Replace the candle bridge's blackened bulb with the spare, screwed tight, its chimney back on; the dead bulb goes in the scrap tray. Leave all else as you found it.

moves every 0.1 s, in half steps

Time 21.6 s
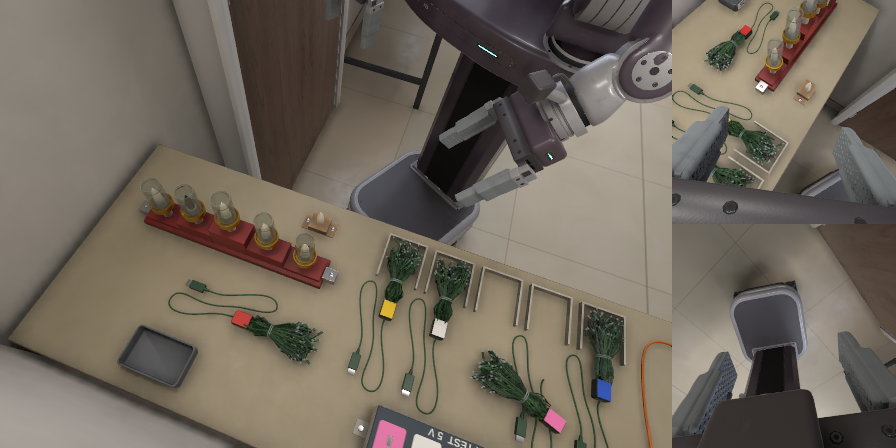C561 R514619423499600500436500576094e542507458 L549609335432573494493502600094e606511377

R501498503500500500496 L501498503500500500496
R501502489494492503500 L503502506495508497500
R500508466484480512496 L505506512485522494496
R508514438476464519500 L510512519472540489500
R519518417472450523496 L515516526462558486496
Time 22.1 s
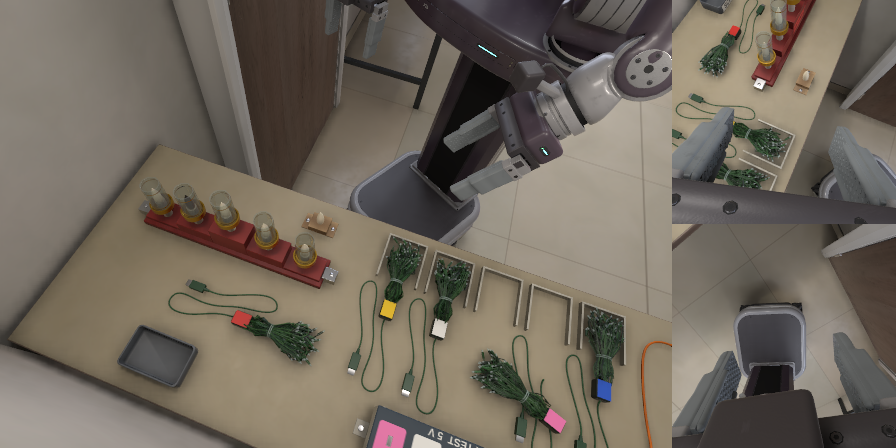C561 R515621413491599487423501564082e543508456 L551611338435576497513516598082e606512378

R523518394466450525500 L521520532455574483500
R522514375463462523496 L525522534450584482496
R518506365462472520500 L525524534448590483500
R518496357461478518496 L526522532449592484496
R521490364463480514500 L528522529451594485500
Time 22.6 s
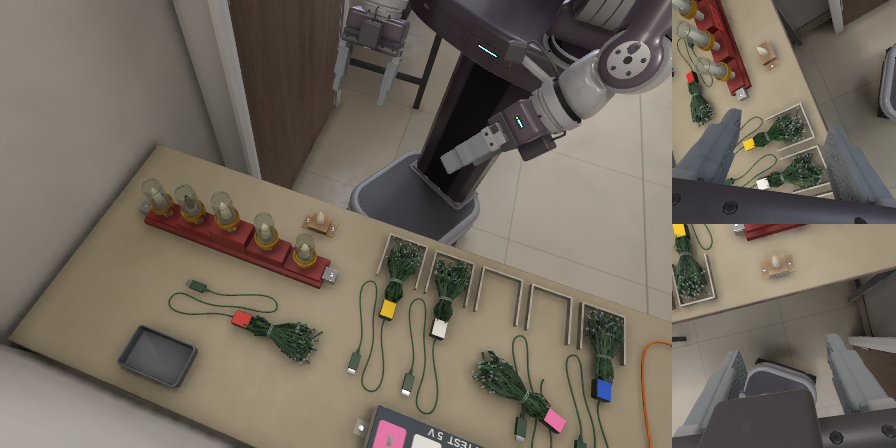C561 R519623380482587455407500538074e544514444 L557617346448585506577544545074e606512380

R522486378467484512496 L529520527453594486496
R523490401475484509500 L530518525457596488500e499500502
R524498429484486505496 L531516523458598489496e497498501
R518502458492490502500 L532516522460600490500e497500501
R509500482496496503496 L530516521462600491496e497498501
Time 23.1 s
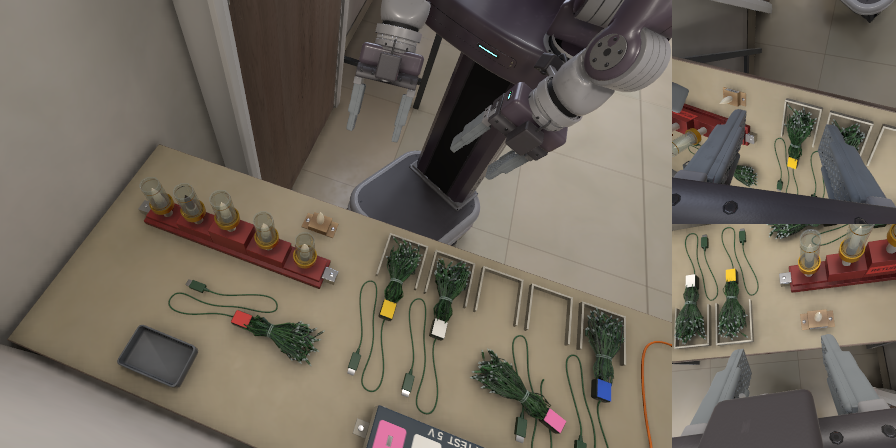C561 R524623361483579440404500527062e545519434 L565622351463592510580537452062e606513382

L529514518465600493500e497498501
R501498503498500499500 L530512516467600494496e497500501
Re496502503 L529510513469602495500e496496500
L528510511470602493496e497496501
L528510508472602494500e498502504
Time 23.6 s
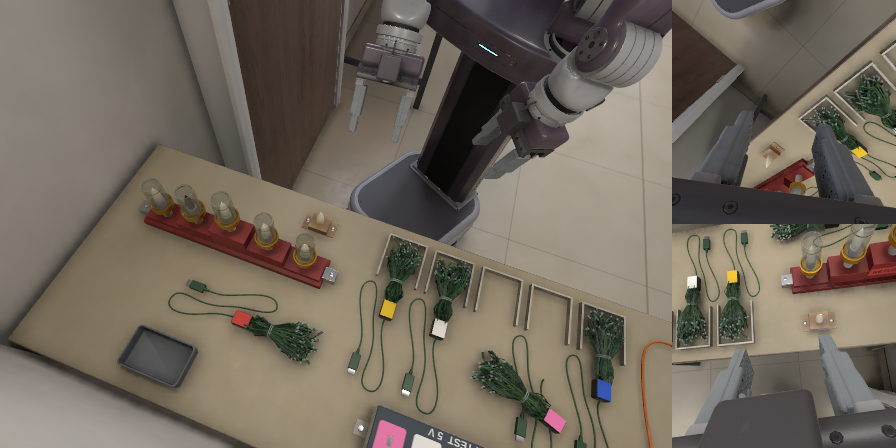C561 R524623361483578440404500527062e545520433 L572625354478597510508512401054e605512382

R501498503500500500497e501504503 L527508505474604493496e496498500
R501498503500500500497e500500500 L525506504476604494500e496498500
R501498503e499498497 L523506503479604493496e499500502
Re499500497 L522506501480604494500e501502507
Re499500502 L522504498480604494496e497496501
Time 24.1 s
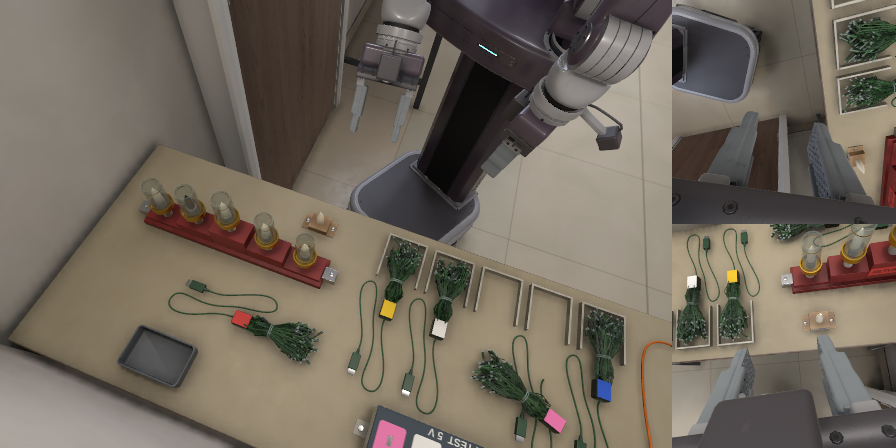C561 R524623361483578440404500527059e545520434 L579627354490599505424496435042e605512383

L515502490479604493500e494494499
L507500479473604495496e496498503
L493498467467598498500e500502509
Re501502503 L478496461461592502496e495496504
L461488459458570507500e494494506
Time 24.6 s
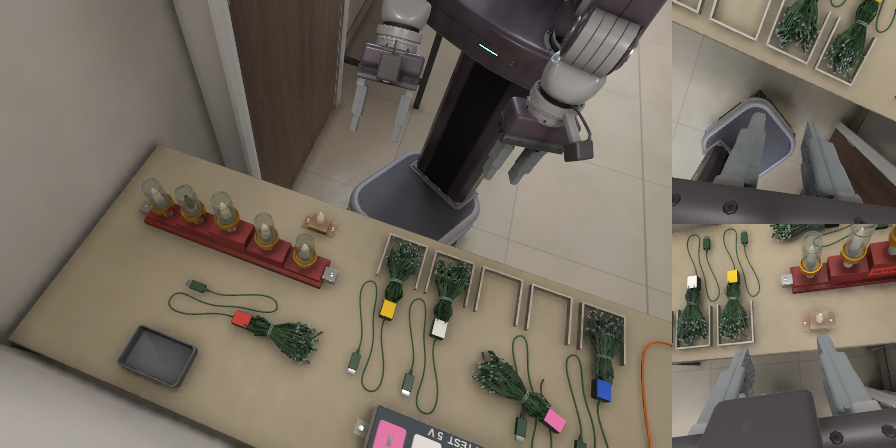C561 R524622361483578440404500527059e545520434 L577627346489598485402492520034e604511384

R501498503 L448480461459538517500
L444476465463516523500
L449472473468508526500
L458476484474510518500
L471484498480518507500
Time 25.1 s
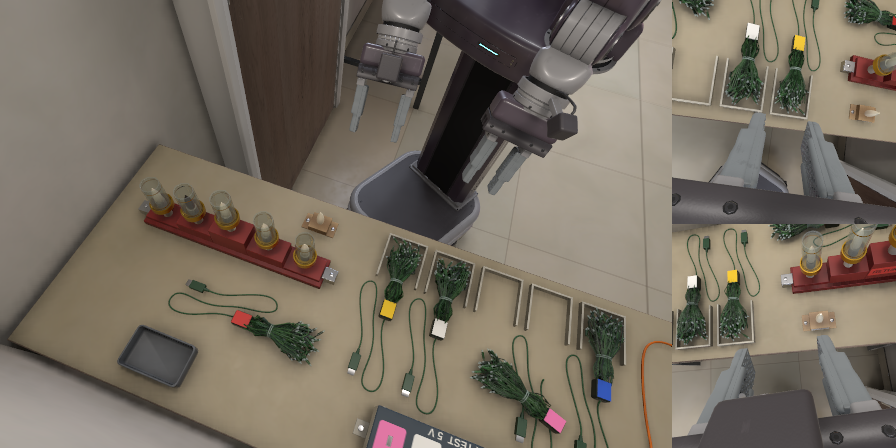C561 R524623361483578440404500527059e545520434 L565622339469587462409485539034e604511387

L484490505486518501500
hold
hold
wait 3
R501498503 L501498503
R501496503
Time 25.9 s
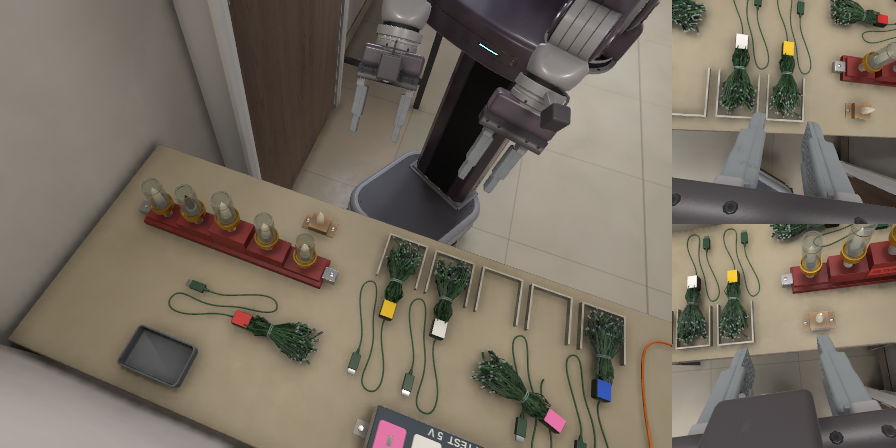C561 R524623361483578440404500527059e545520434 L563621340467585460412487545034e604511388

hold
R501498503 L501498503
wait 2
L501498503 B504499497
B514497490
B528495480
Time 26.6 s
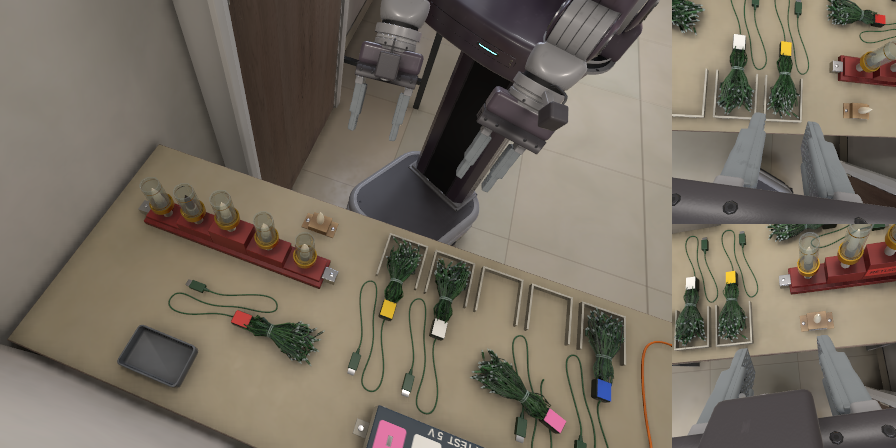C561 R523622361482578440404500528059e543520434 L561621340466585461412486546034e601511387

B542492470
R488504496 B553489462
B560487457
B562487455
B560487456
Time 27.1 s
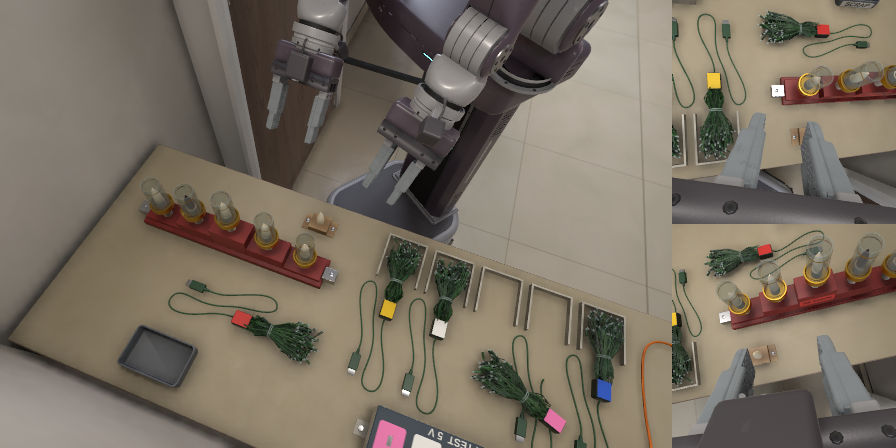C561 R485623359475578443409500541059e517520429 L521622333461586466419487558034e568511375

L504496505 B556488459
L504496505500500500500 B548490464
B537493473
B524495483
B510498493
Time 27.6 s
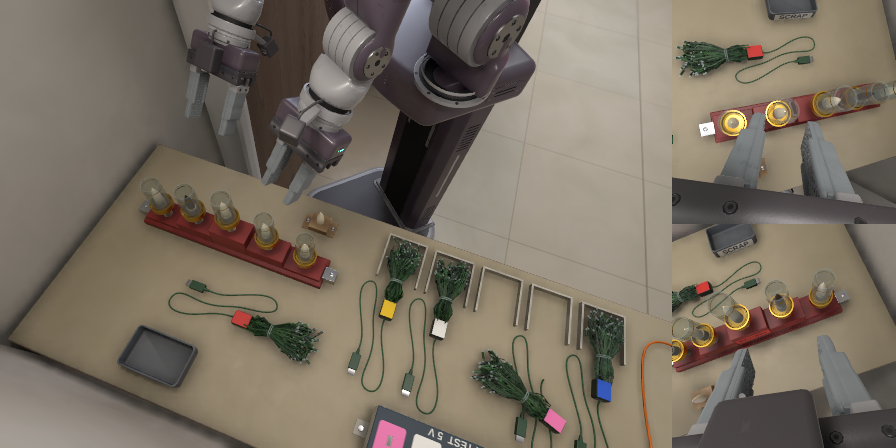C561 R455623363469578446414501551059e495520429 L487622332458586471426487566034e540511369

hold
hold
hold
hold
hold
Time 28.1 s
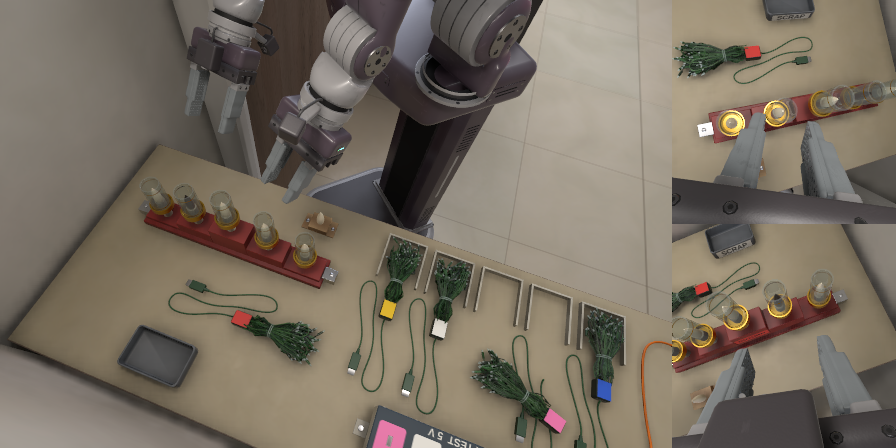C561 R455622363468578446414500551059e494520428 L487621333458586471427487567034e539511368

hold
hold
R504498502500500500496
R498504495
R492512485500500500496
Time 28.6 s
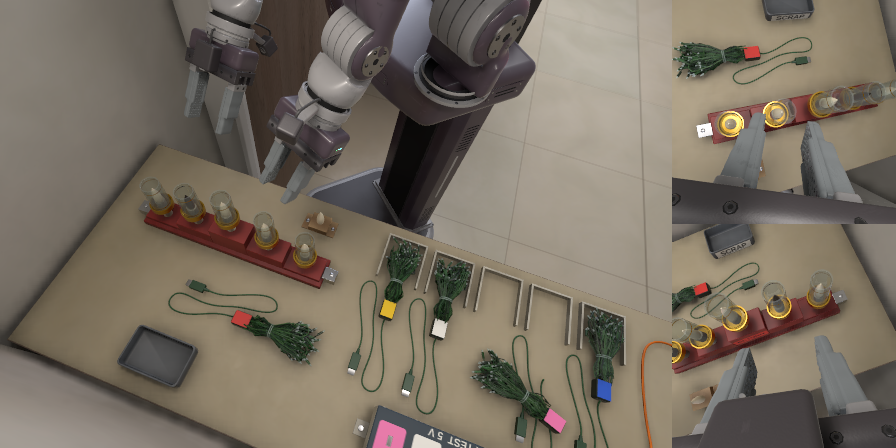C561 R455623362468578447414500551055e494520428 L487621333458586471427487567034e539511368

R485526469
R479538455499498502496
R473548440
R471554435
R475552441498498499500
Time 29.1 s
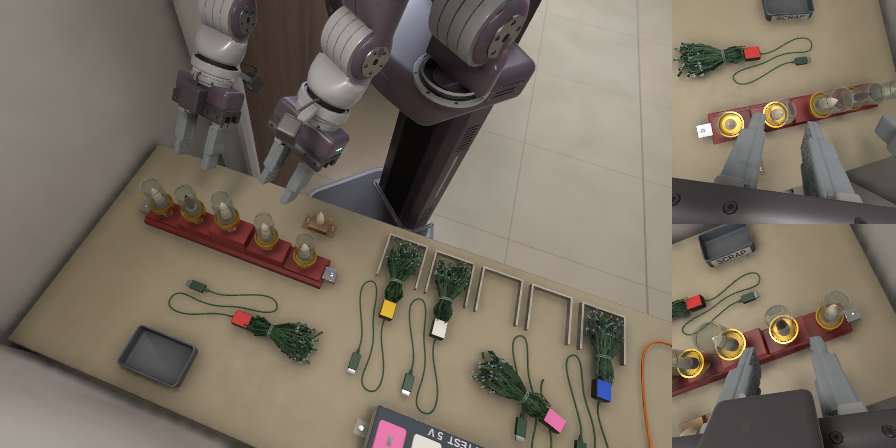C561 R449634350468578447414500551047e488532417 L487621332458586470427487567034e539511368

R479544455
R482538465
R484536471499500502500
R487528477
R492520485
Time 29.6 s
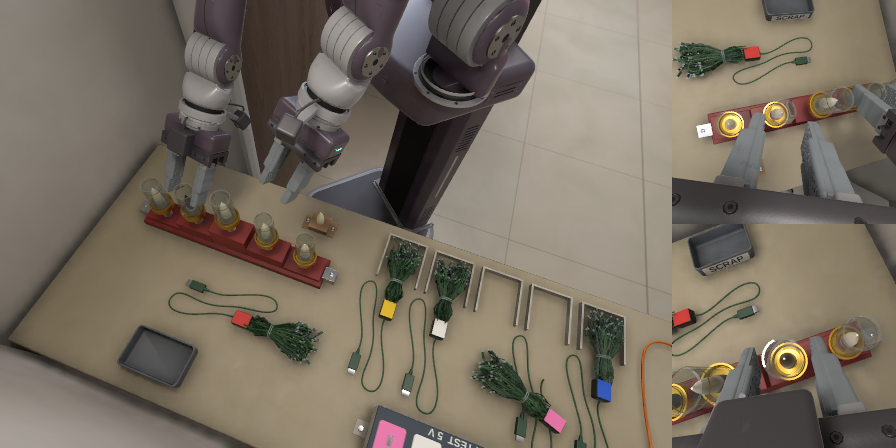C561 R444644340469578446413500550047e484544409 L487621332458586471427487567034e539511368

R497508494
hold
R501498503
R504498502500500500496
R502498501
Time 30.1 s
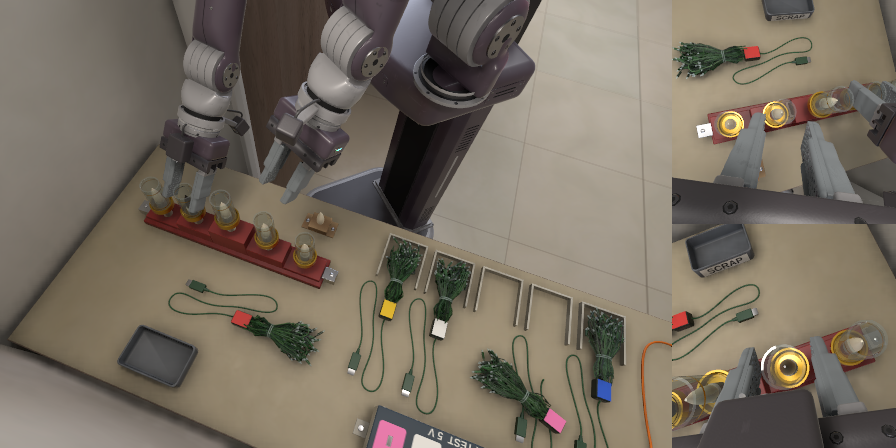C561 R443646339469578446413500550043e483546408 L487621332458586471427487567034e539511368

R501498503500500500496
hold
R501498503500500500496
hold
R502498501499500502496
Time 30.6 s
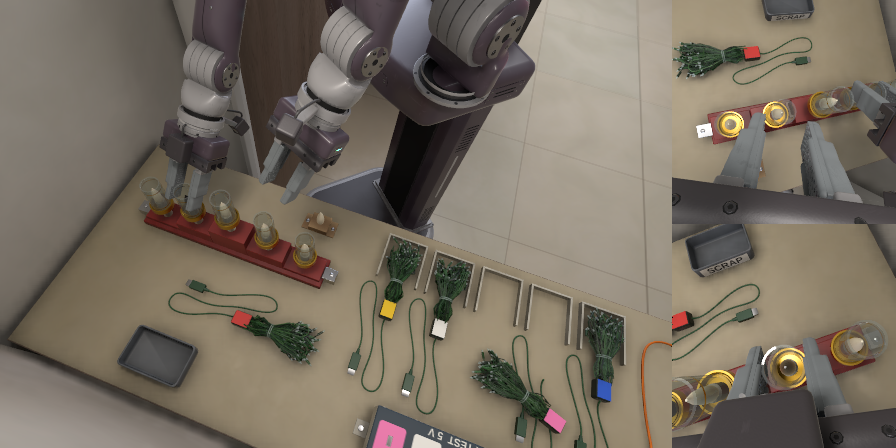C561 R443646339469578446413500550035e483546408 L487621332458586471427487567034e539511368

hold
R501498503500500500496
hold
hold
hold
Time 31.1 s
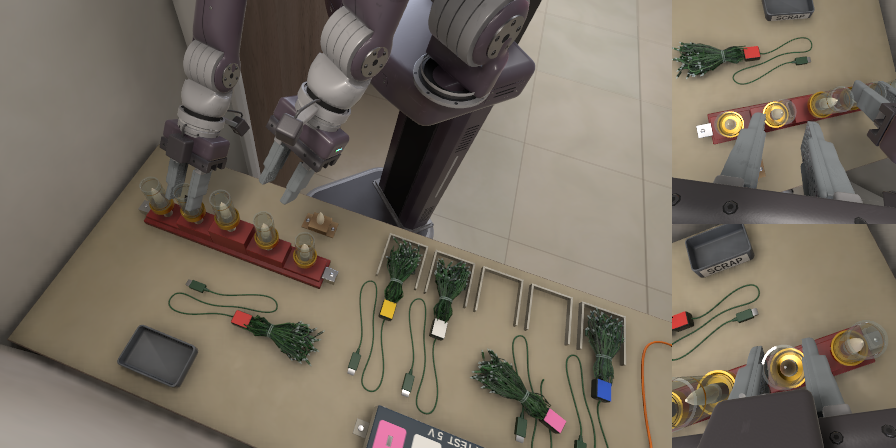C561 R443646339469578446413500550033e483546408 L487621332458586471427487567034e539511368

R501488503
R501476503
R501454503
R502436501
R503428504
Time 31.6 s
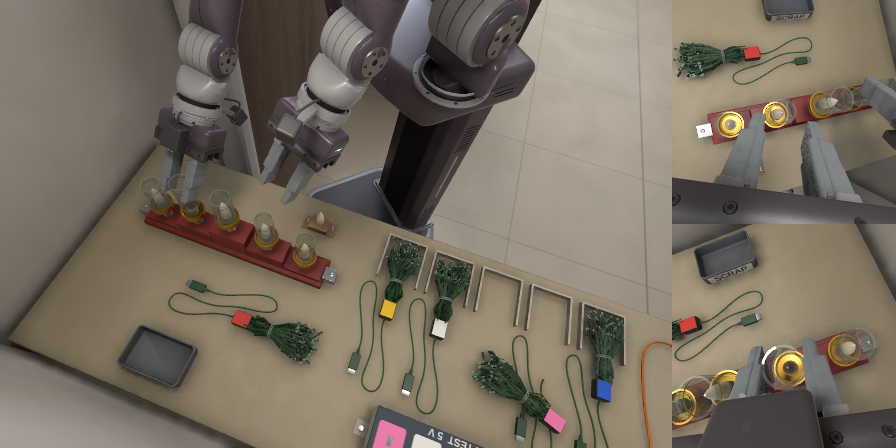C561 R443638339469578446413500550033e485540410 L487621332458586471427487567034e539511368

R504434509
R510456528501500498500
R516478547503502499500 L499498502
R525494572504502497500 L491500504501502498500
R531500590505504496500 L480502507503506495500
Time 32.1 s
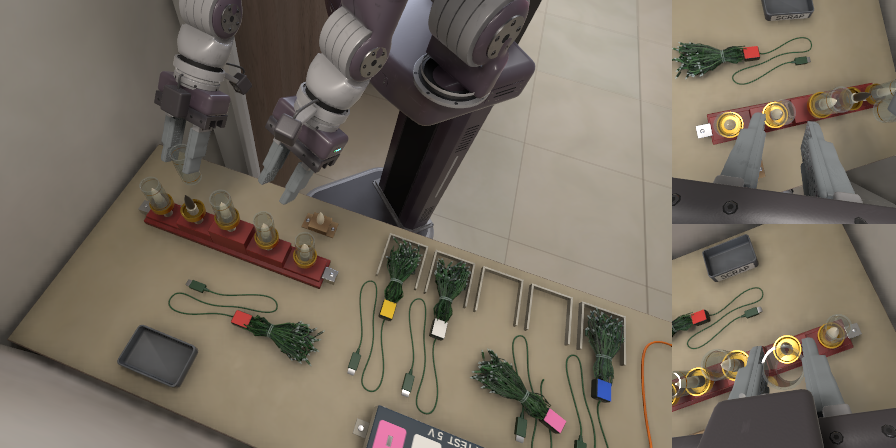C561 R447628348469579447414500551033e488529418 L486621332458586471427487567034e538511368

R535504603506506497500 L462504511506510489500
R537506608506506497500 L442508514510514485500
R538506611507506495500 L421512516513516480500
R536504606507506495500 L407514521513518475500
R531504594506506497500 L399516523512518473500
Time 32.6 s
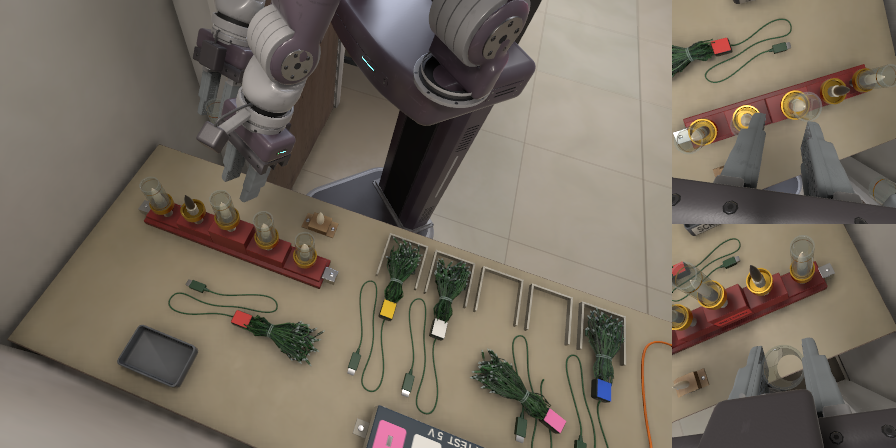C561 R456629374469582453416500555033e493520431 L470624336469594484434491575034e525515364

R526504578506506497500 L397516522512518473500
R520502556 L401516519512516473500
R512502536 L411518518511514474500
R507502517501502498500 L438530514511510476500
L463540510510506481500
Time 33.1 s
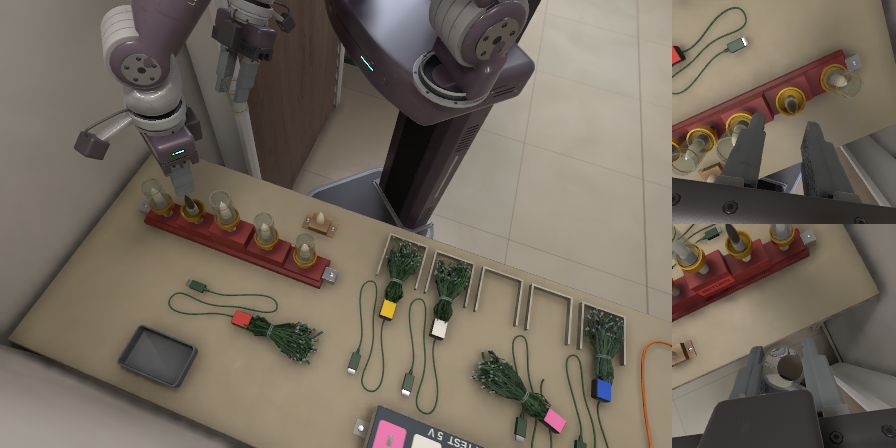C561 R460630387469584456418500557033e496518436 L447630340493600497443499582034e502529360

R504498502 L484536505507502488500
L496526503504500493500
hold
L504502502
Le488490498
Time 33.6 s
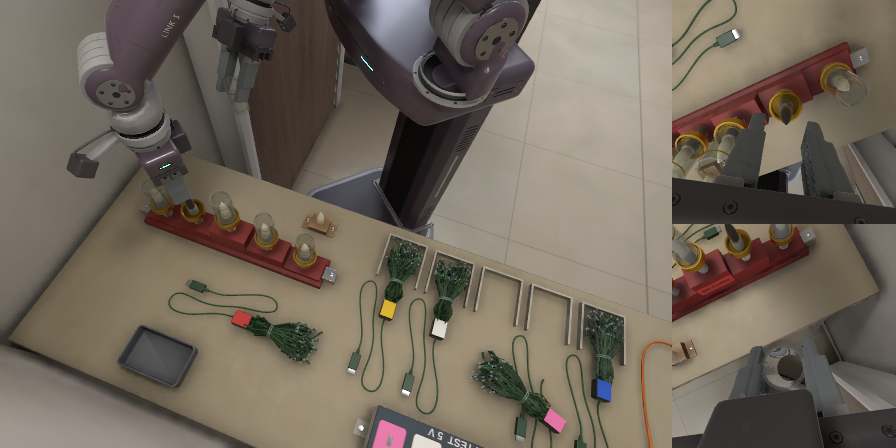C561 R461629387469584456418500558033e496517437 L444636341500600500444500583034e496536359

Le488492498
hold
hold
R502498501 L503508504500500500496
L503518506500502500500
L506534510
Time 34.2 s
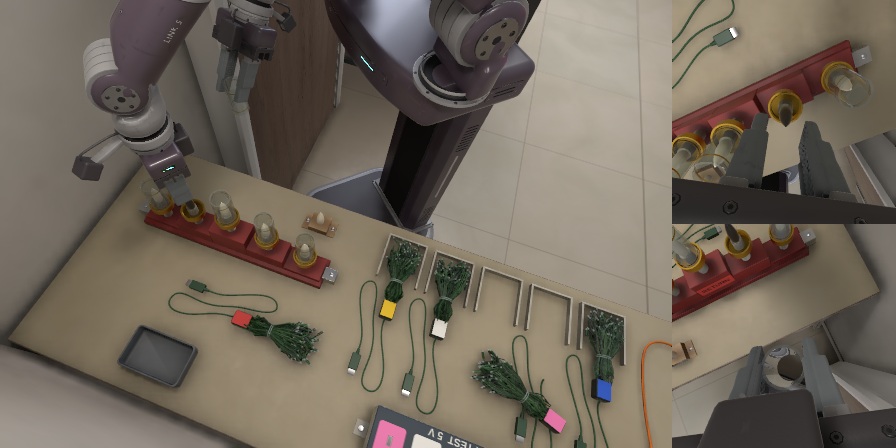C561 R461629387469584456418500558033e496517436 L445639342500600500444500583030e496537359

L505546512500502500496
L504552509
R502498501 L503548504
L502538501
L504526502
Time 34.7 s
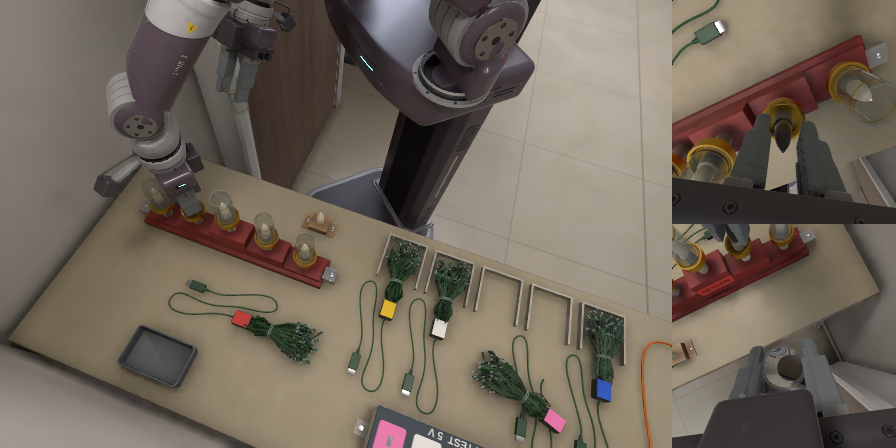C561 R460629387469584456418500558033e496517437 L445651343500600501445500583026e492544358

L502512501
L502502501
hold
L502498501500500500496
hold
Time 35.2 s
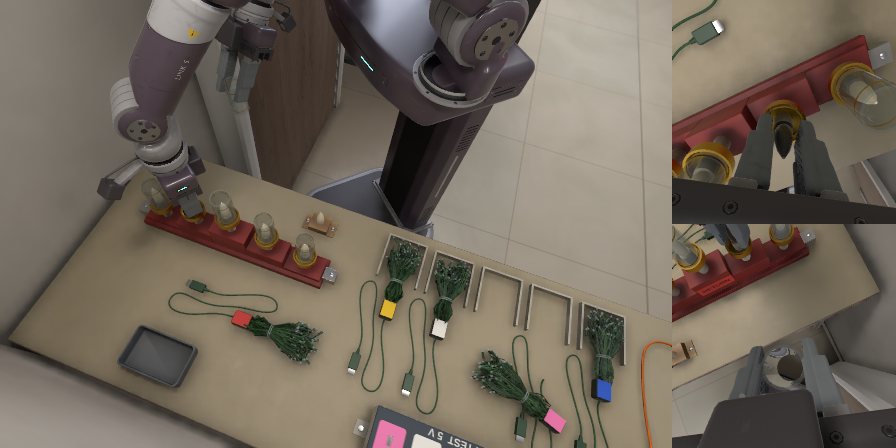C561 R461629387469584456418500558033e496517437 L445652343500600501445500583022e492545358

L502498501500500500496
hold
L502498501499500502496
hold
L502498501500500500496
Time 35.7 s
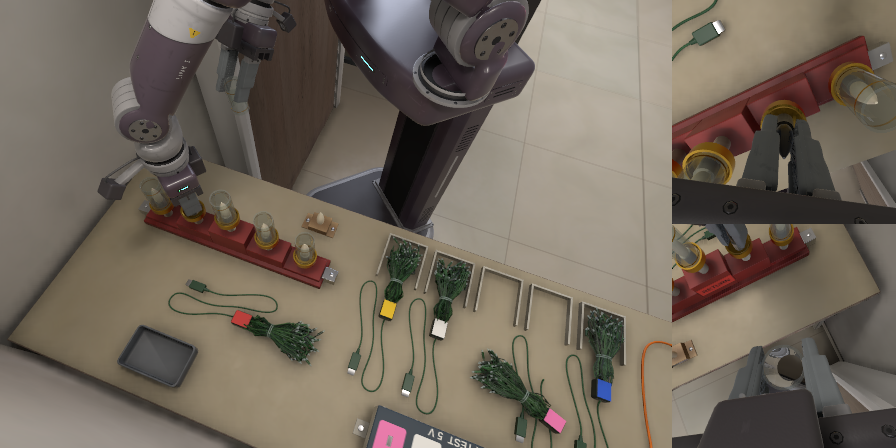C561 R461629387469584456418500558033e496517437 L445652343499600500445500583014e492545358

hold
L502498501500500500496
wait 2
L502498501500454500500
L502498501500408500500
L502498501500386500500
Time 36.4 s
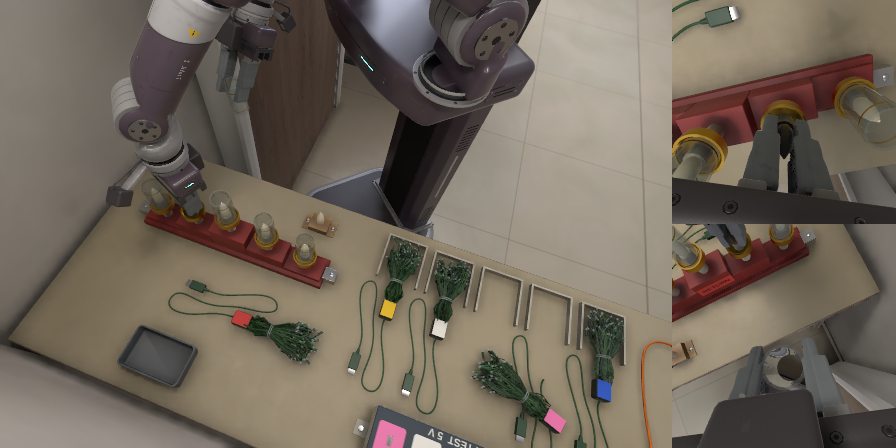C561 R461629387469584456418500558033e496517437 L445652343500600500422500562014e492545358

L502498501500386500500
L502498501500386500500
L502498501500384500500
L502498501500384500500
L502498501500384500500
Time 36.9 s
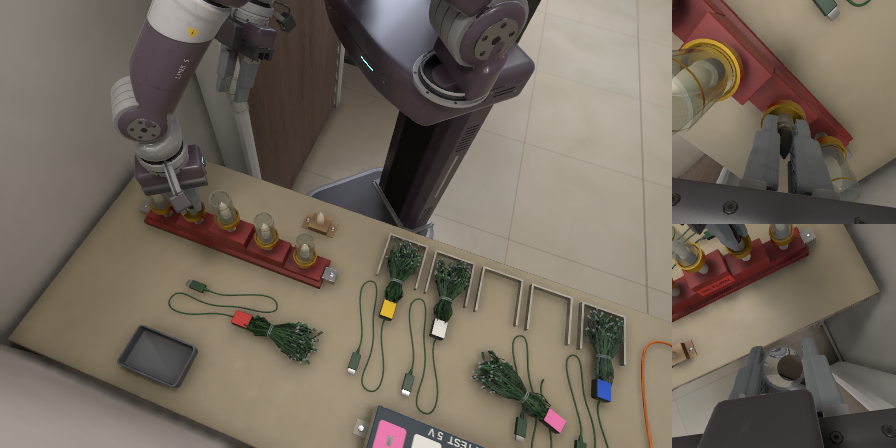C561 R460629387469584456418500558033e496517437 L445652343500600500406500465014e492545358

L502498501502384501500
L502498501502386501500
L502498501500386500500
L502498501500384500500
L502498501501384503500
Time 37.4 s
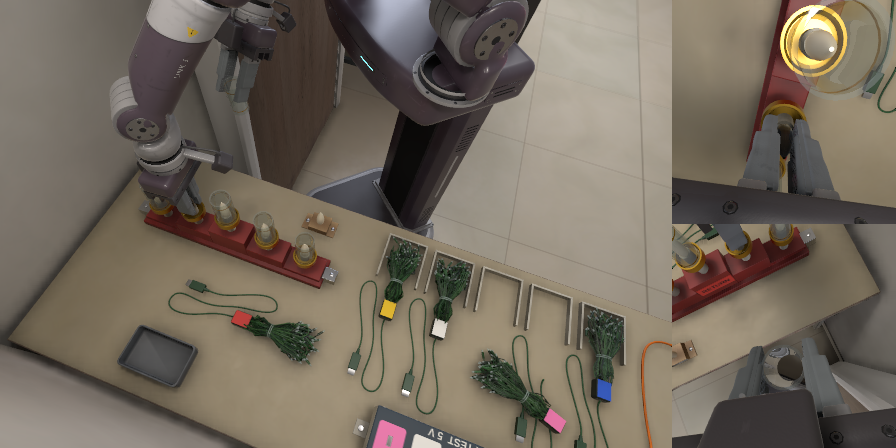C561 R460629387469584456418500558033e496517437 L445652343500600500482500402014e492545358

L502498501501384503500
L502498501500384500500
L502498501500384500500
L501498503500386500500
L501498503501386503500
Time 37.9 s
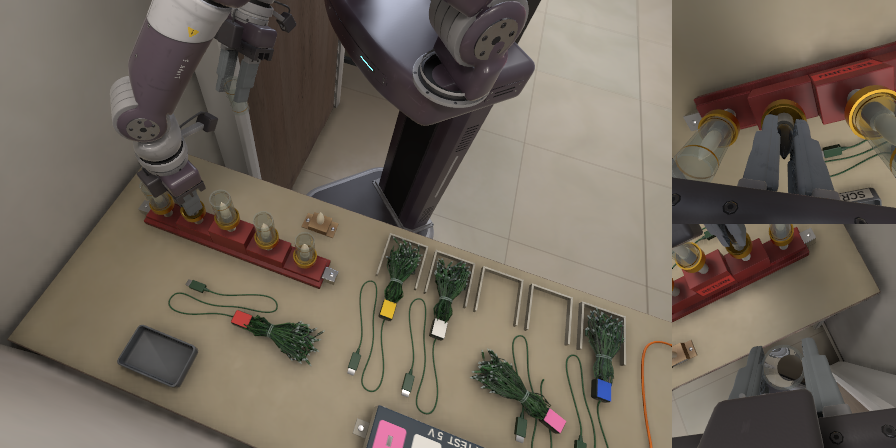C561 R461629387469584456418500558033e496517437 L445652343500600500576500435014e492545358

L502498501501384503500
L502498501500384500500
L502498501500386500500
L501498503499386502500
L501498503499384502500
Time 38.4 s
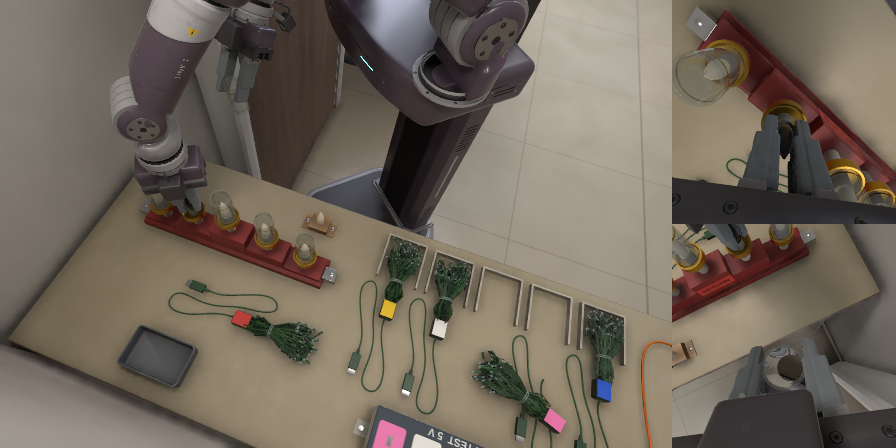C561 R461629387469584456418500558033e496517437 L445652343500600500595500531014e492545358

L501498503500384500500
L501498503501384503500
L502498501499384502500
L502498501500386500500
L502498501500394500510
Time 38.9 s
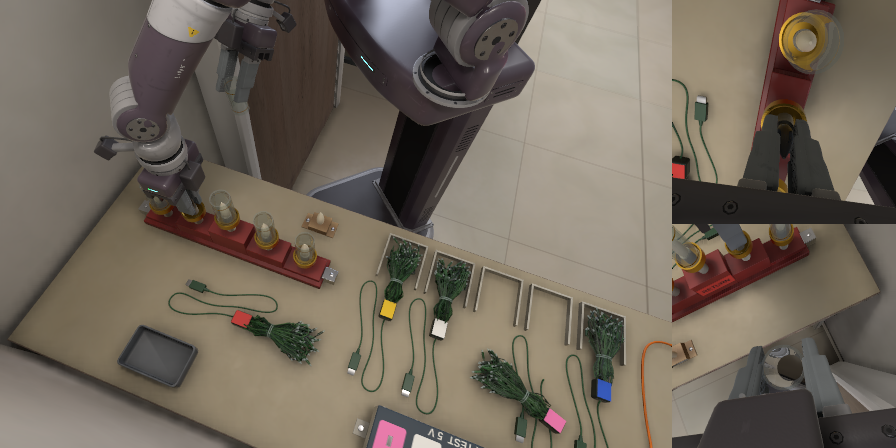C561 R460629387469584456418500558033e496517437 L445652343500600500521500598014e492545358

L501498503499430502508
hold
hold
L500496500500508500500
L500496500500546500500
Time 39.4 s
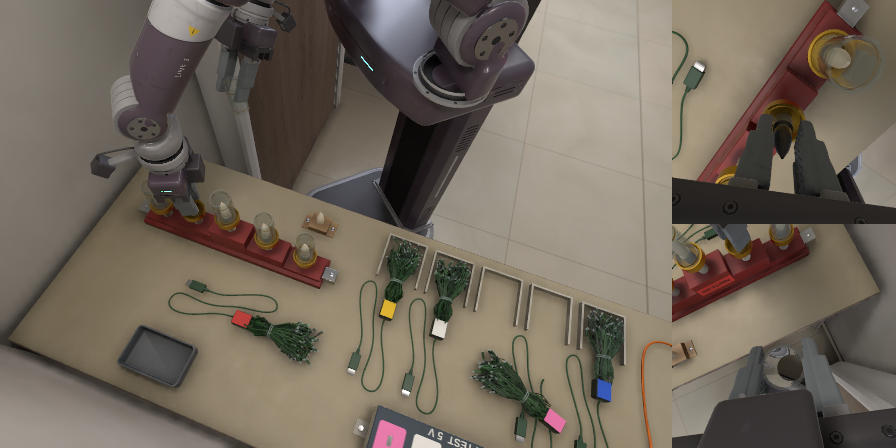C561 R461629387469584456418500558033e496517437 L445652343500600500492500600022e492545358

L502498501500588500500
L502500501500612500500
L502498501500616500500
L502498501498616499500
L502498501498616499500
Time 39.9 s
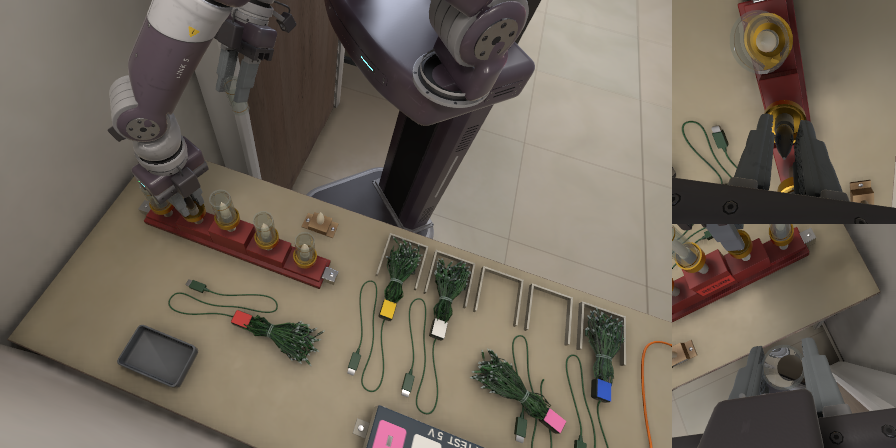C561 R461629387469584456418500558033e496517437 L445652343500600500574500567022e492545358

L502498501500618500500
L502498501500616500500
L502498501500616500500
L502498501500616500500
L502498501500616500500
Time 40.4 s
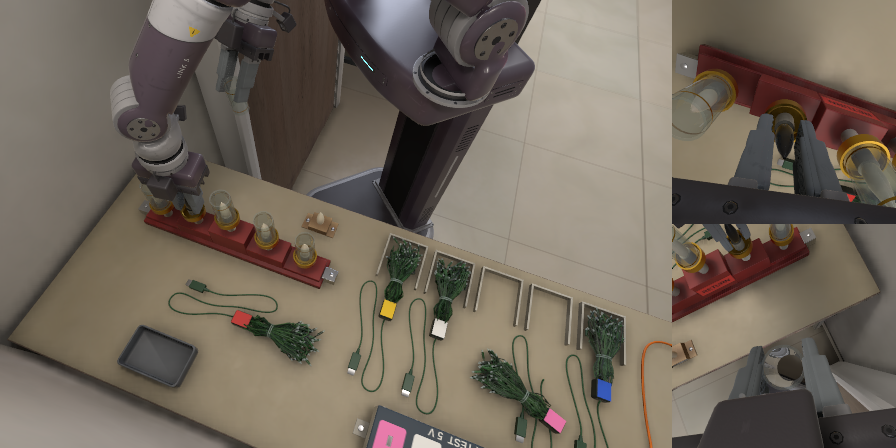C561 R461629387469584456418500558033e496517437 L445652343500600500595500469022e492545358

L502498501498616499500
L502498501498616499500
L502498501498618499500
L502498501500616500500
L502498501500616500500
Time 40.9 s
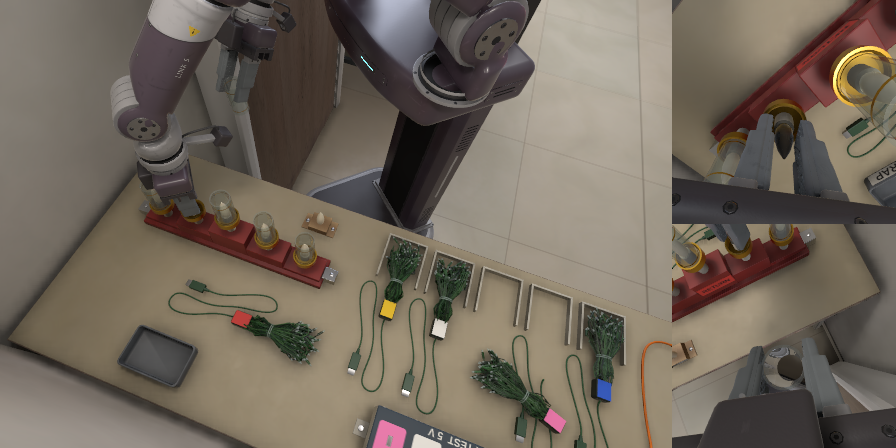C561 R461629387469584456418500558033e496517437 L445652343500600500521500402022e492545358

L502498501500616500500
L501498503498616499500
L501498503498616499500
L502498501498616499500
L502498501500616500500
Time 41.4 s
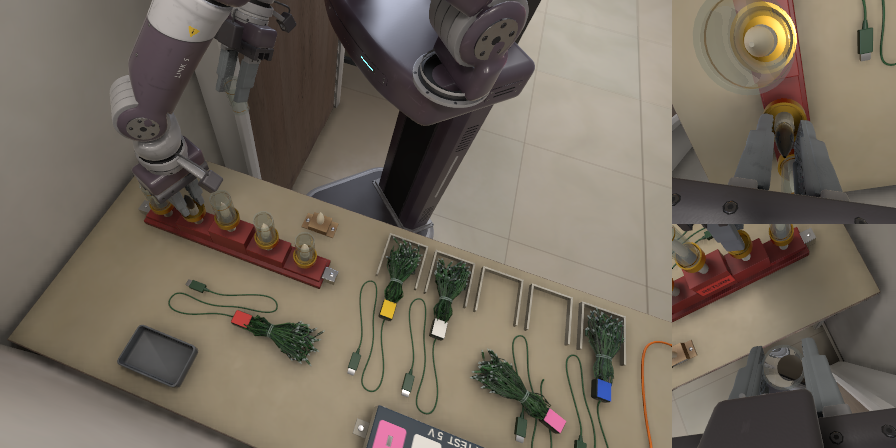C561 R460629387469584456418500558033e496517437 L445652343500600500426500433022e492545358

L502498501500616500500
L502498501500616500500
L502498501498608499496
L502498501500570500500
L502498501500528500496
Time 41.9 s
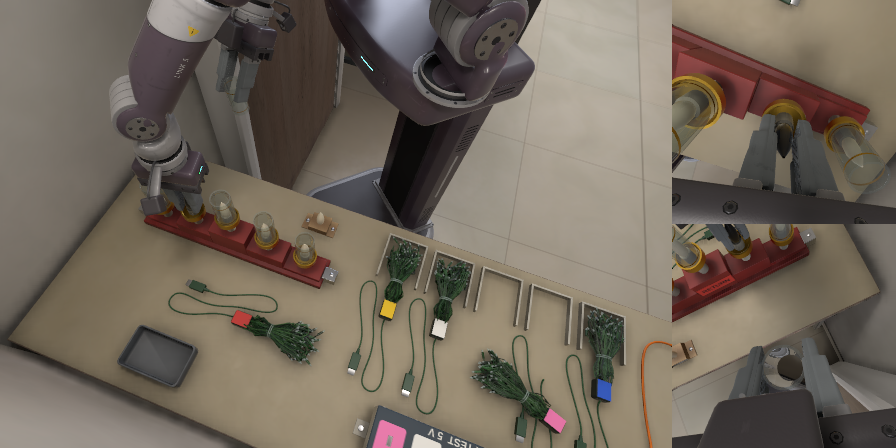C561 R461629387469584456418500558033e496517437 L445652343500600500402500518018e492545358

hold
L502498501499500502496
hold
L502498501500492500496
L500498500500452500500
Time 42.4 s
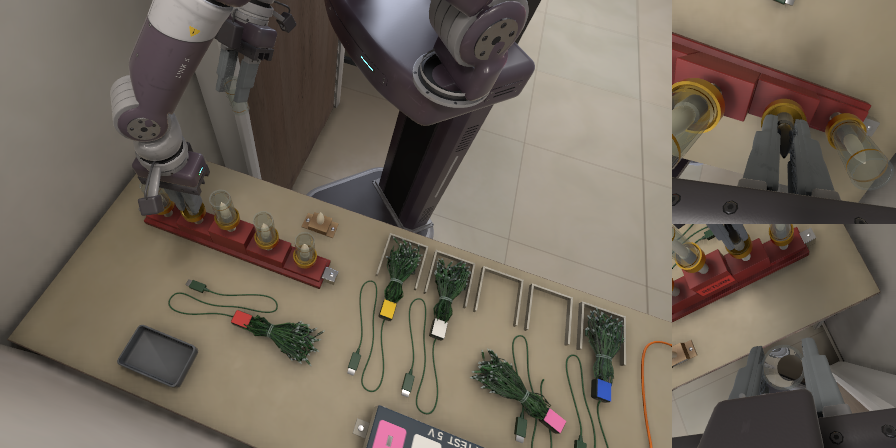C561 R460629387469584456418500558033e496517436 L445652343500600500402500518014e492545358

L502498501500410500500
L502498501500390500500
L502498501500386500500
L502498501500384500500
L502498501499382502500
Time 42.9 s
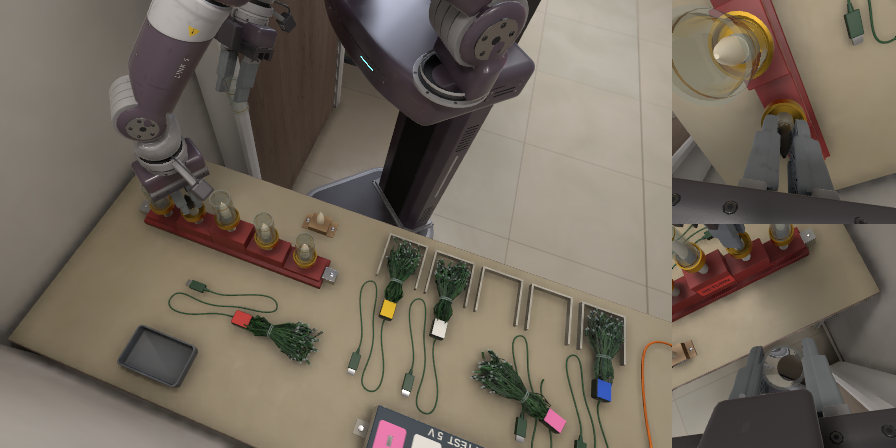C561 R460629387469584456418500558033e496517436 L445652343500600500426500433014e492545358

L502498501499384502500
L502498501502384501500
L502498501502384501500
L502498501500384500500
L502498501500384500500
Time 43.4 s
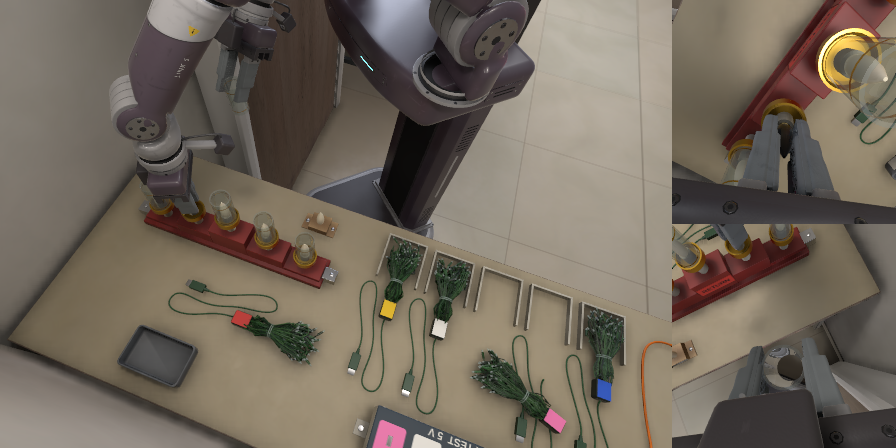C561 R460629387469584456418500558033e496517437 L445652343500600500521500402014e492545358

L502498501501384503500
L502498501499384502500
L501498503500384500500
L501498503502384501500
L501498503501384503500
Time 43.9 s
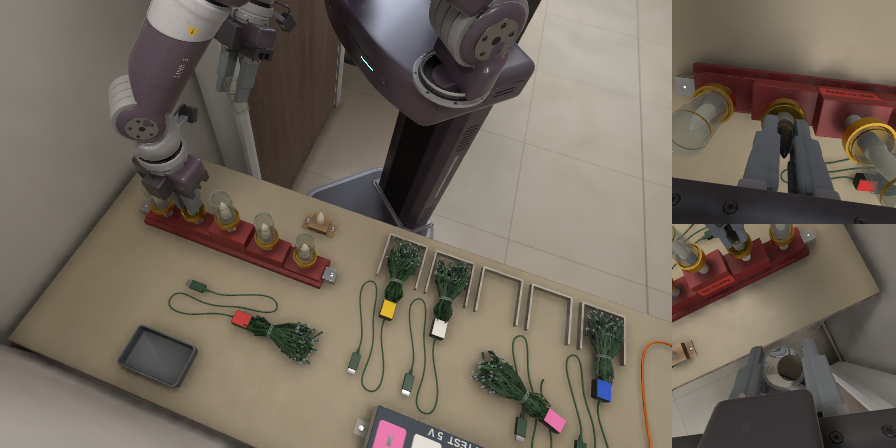C561 R461629387469584456418500558033e496517436 L445651343500600500595500469014e492545358

L501498503499384502500
L501498503500384500500
L501498503502382501500
L501498503501382503500
L501498503499384502500
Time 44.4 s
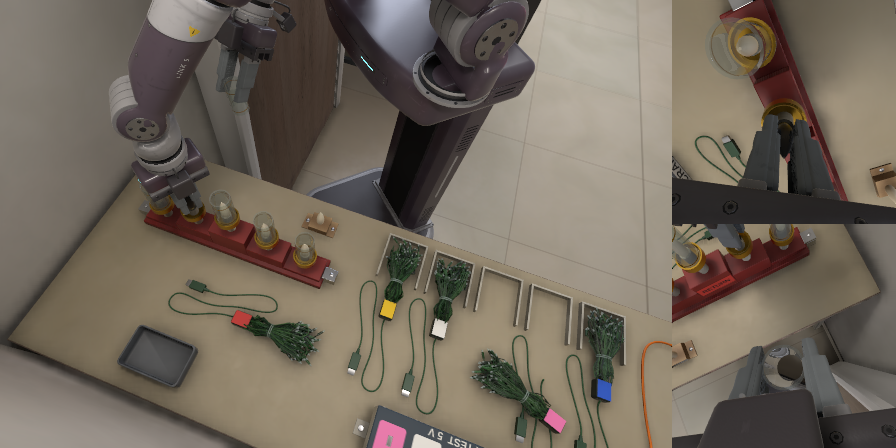C561 R461629387469584456418500558033e496517436 L446651343500600500574500567014e492545358

L501498503500384500500
L501498503500384500500
L499498502499392502500
L499498502499430502500
hold
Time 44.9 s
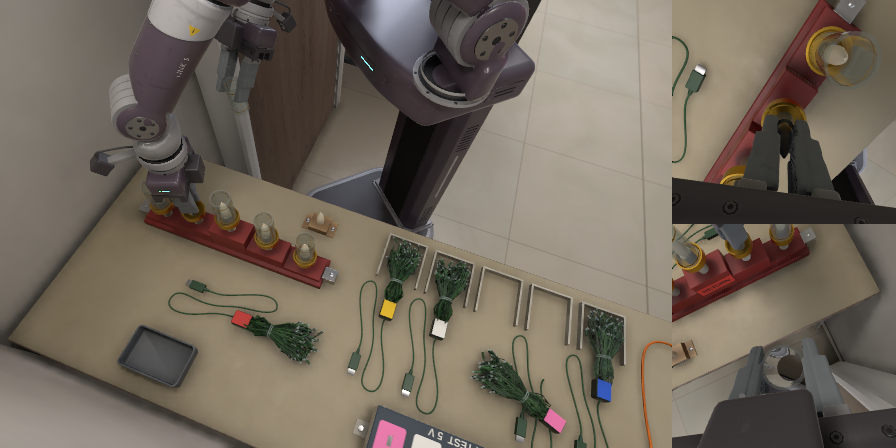C561 R461629387469584456418500558033e496517436 L446651343500600500492500600014e492545358

hold
hold
L499498502500500500510
L499498502500500500508
L502498501
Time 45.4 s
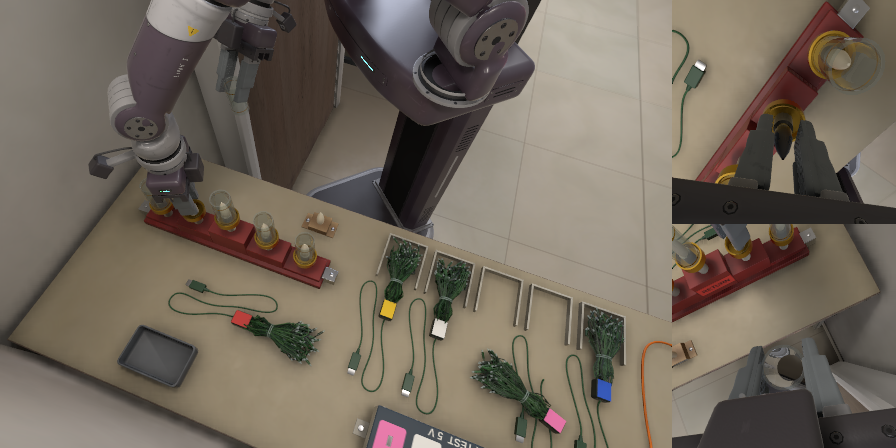C561 R460629387469584456418500558033e496517436 L445651343501600500490500599022e492545358

hold
L502498501499526502500
L502498501499570502500
L502498501500602500500
L502498501500614500500
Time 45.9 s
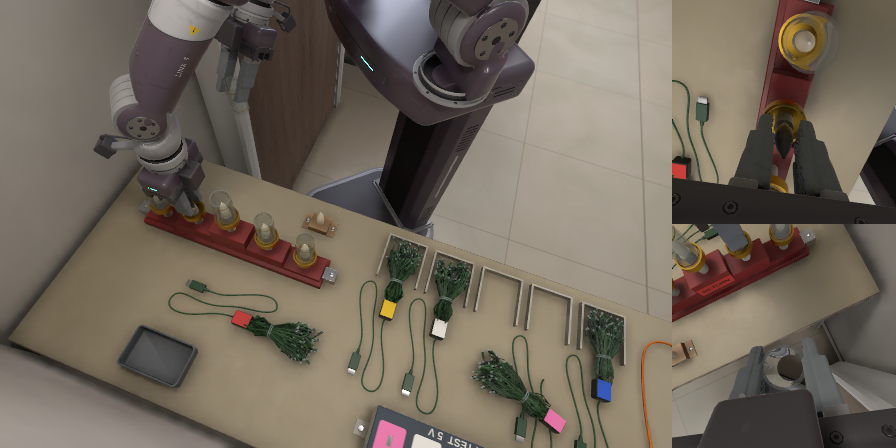C561 R461629387469584456418500558033e496517437 L445651343500600500541500591022e492545358

L502498501500616500500
L502498501498616499500
L502498501498616499500
L502498501500616500500
L502498501500616500500
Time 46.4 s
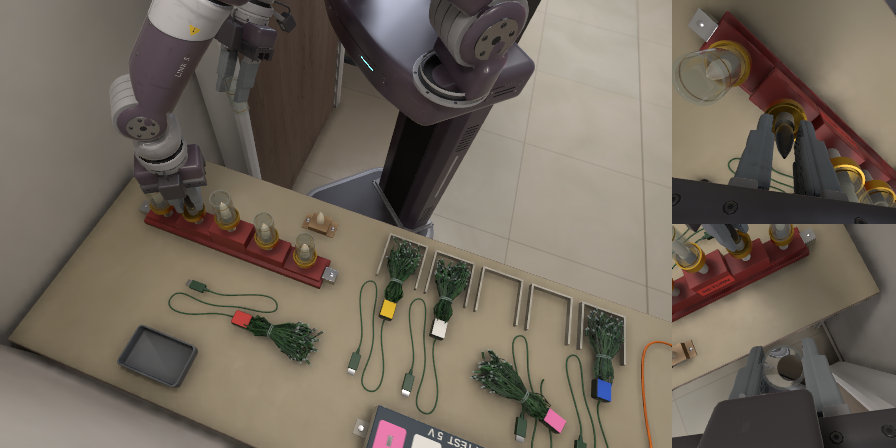C561 R461629387469584456418500558033e496517437 L445651343500600500599500511022e492545358

L502498501500616500500
L501498503498616499500
L502498501498616499500
L502500501498616499500
L502498501501616498500
